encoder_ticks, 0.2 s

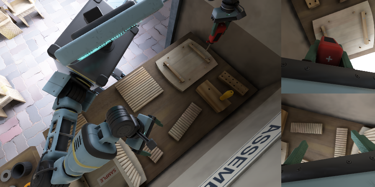R joints 148 60 -82 121 -91 92 -119, 503 -265 295, 53 3 -85, 2 -100 -3, 110. L joints 143 55 -88 78 105 -99 -32, 583 374 259, 12 -19 -97, -85 -52 0, 42. Torso joints 307. Base. Camera 497 -289 880, -20 27 -94, 89 44 -6
3734,2731,1116,3428,1010,3092,694,110,3676,2672,1046,2935,3239,925,1685,42,307,0,0,2048

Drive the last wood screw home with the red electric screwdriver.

3733,2732,1116,3430,1009,3091,695,110,3651,2639,1049,2897,3226,947,1673,32,308,0,0,2048
